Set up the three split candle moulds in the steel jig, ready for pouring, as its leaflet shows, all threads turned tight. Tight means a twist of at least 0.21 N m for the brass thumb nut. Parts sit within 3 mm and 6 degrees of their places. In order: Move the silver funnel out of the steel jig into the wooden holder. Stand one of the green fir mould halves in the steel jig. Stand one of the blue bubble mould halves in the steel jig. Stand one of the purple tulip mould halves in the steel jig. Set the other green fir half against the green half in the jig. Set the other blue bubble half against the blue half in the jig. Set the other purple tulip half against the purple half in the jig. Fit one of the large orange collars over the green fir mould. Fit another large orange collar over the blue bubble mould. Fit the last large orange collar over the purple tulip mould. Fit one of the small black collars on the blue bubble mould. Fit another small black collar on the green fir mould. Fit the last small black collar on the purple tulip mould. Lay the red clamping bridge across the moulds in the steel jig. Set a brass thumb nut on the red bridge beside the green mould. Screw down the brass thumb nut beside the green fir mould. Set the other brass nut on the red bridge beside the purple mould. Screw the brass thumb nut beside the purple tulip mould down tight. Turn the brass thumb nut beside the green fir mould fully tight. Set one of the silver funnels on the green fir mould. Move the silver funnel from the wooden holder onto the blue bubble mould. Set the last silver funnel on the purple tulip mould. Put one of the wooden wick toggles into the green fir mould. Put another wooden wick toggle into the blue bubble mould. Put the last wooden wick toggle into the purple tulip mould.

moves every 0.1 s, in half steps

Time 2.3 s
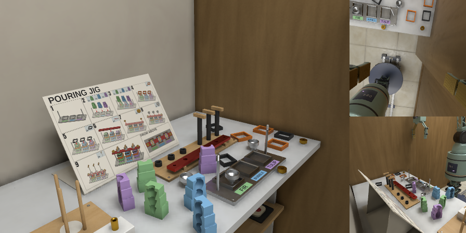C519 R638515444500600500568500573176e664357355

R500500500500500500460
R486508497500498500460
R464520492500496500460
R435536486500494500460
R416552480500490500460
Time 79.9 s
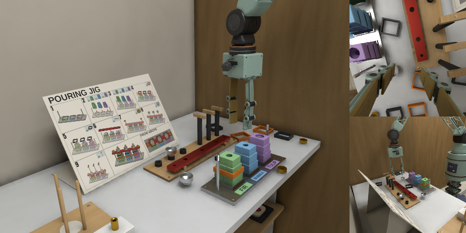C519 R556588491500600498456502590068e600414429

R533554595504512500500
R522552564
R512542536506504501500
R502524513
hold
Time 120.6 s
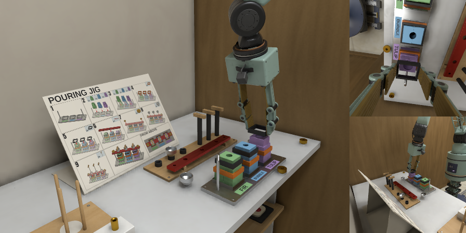C519 R562578453522595523427501568058e589396395

hold
hold
hold
hold
R500502500
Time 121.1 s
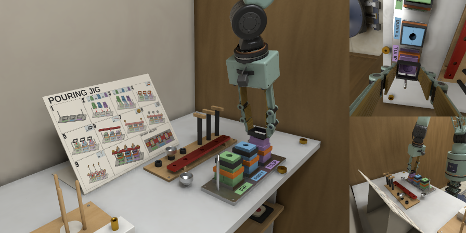C519 R562579452521595522427500568058e589396396

R500506500
R501510498
R501510498
R500510500
R500510500
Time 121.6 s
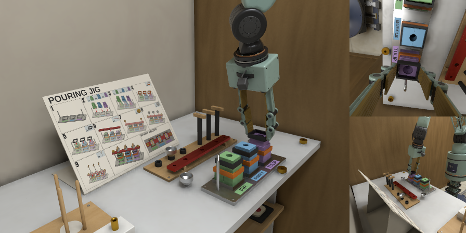C519 R562582452521595522427500568058e588398397

R500510500
R498508499
R500510500
R500512500
R500510500
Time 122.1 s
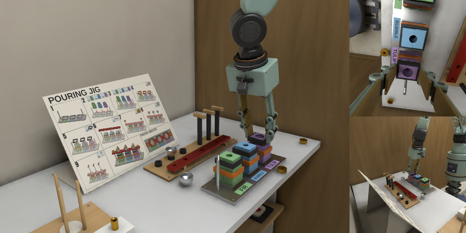C519 R562585452521595522427500568058e586400398

R500510500
R500510500
R500510500
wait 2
R500500500
hold
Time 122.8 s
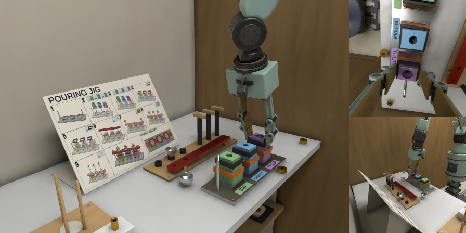C519 R562586452521595522427500568058e586401398

hold
hold
R500500500500500500510
R500500500500500500509
hold
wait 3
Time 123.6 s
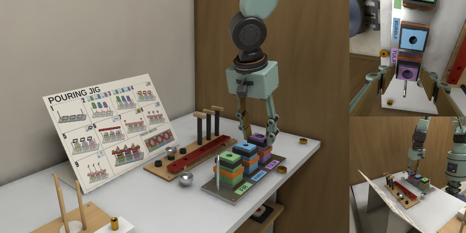C519 R562586452521595522427500568067e585401399

R500478500
R497456501500502500478
R486448504499502502500
R469458511496500503500
R448480517493498505500
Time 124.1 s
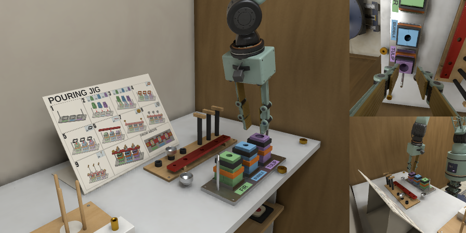C519 R558576454519596521427500568045e590396395

R425502521491498509500
R408524528486498513500
R400536530482498517500
R396542533481498519500
R397544531482498520500
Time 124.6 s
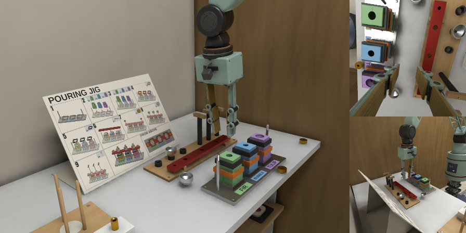C519 R532583461509599506426502567045e583407404

R408546528485498519500
R424546523491500516500
R451542515496500512500
R474536506
R491522504
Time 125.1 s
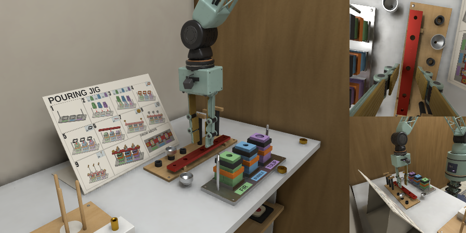C519 R518594465502600500426502567045e575421413

hold
hold
R502498501501500503500
hold
hold
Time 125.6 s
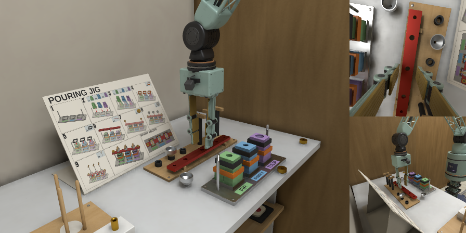C519 R518594465500600500426500567045e575421413

R500516500
R500528500
R500530500
R500518500
R500512500
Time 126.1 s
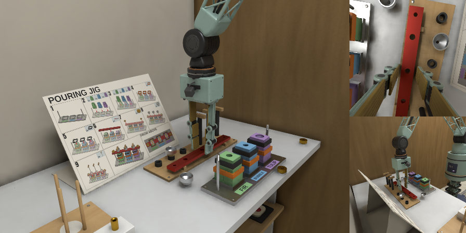C519 R518600465500600500426500567045e574424414

R500508500
hold
hold
R500500500500500500480
hold
hold
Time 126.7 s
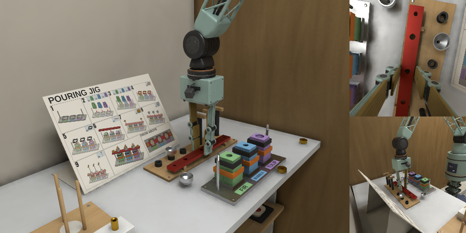C519 R518600465500600500426500567033e573425415

hold
hold
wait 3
R505474496
R512450491
R527428476
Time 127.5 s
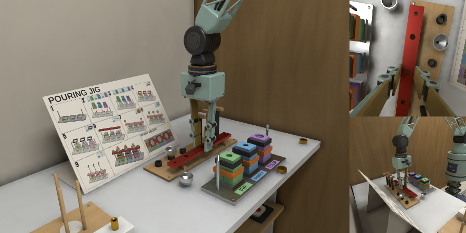C519 R519595464500600501426500567034e576421413

R543426462
R562430445
R572436434496502498500
R576444430
R578448431496502495500
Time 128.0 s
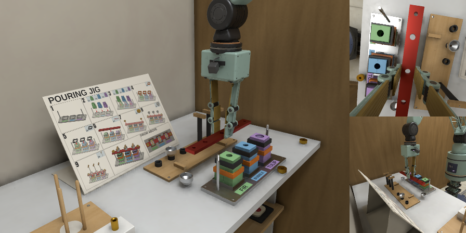C519 R535578450498600502426498568034e589399401

R570460438
R557476449496502495500
R539498466
R521512482
R506514494
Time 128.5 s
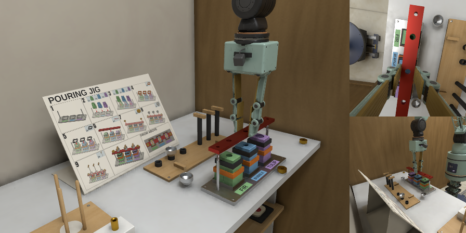C519 R548574438499600500427499568034e597391394

R501504498
hold
hold
hold
R500502500502500501500
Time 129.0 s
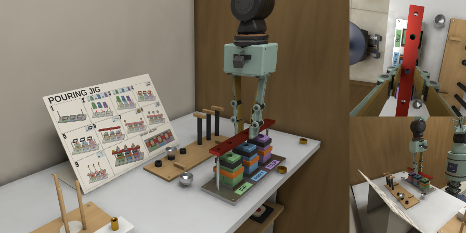C519 R548575438500600500427500569034e596391394

R500504500
R500506500
R502508501
R502510501
R501508498
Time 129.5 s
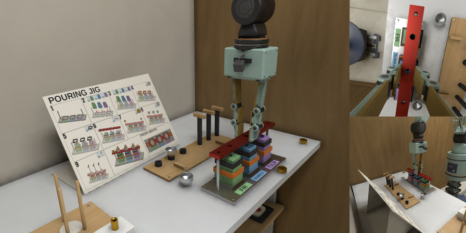C519 R549577438500600500427500568034e595392395

R501508498
R500508500
R500510500
R500510500
R500510500
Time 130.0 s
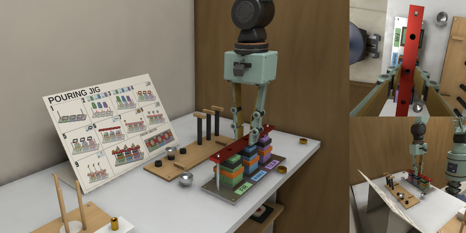C519 R549580438500600500427500569034e594394397

R500508500
R500508500
R500508500
hold
R500498500
hold
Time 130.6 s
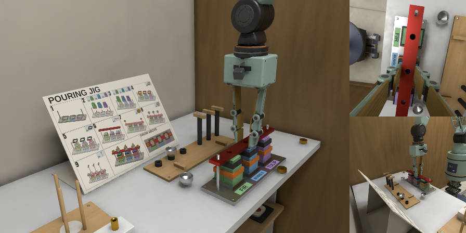C519 R548582438500600500427500569034e593395398

hold
hold
hold
hold
R500500500500500500510
R500500500500500500508
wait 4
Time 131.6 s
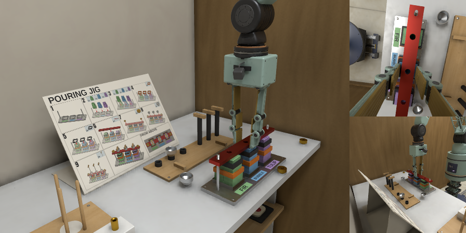C519 R548582438500600500427500568042e593395398

R502470501
R509440505500500500496
R526428519501502498500
R545442535502504496500
R570468556501506494500
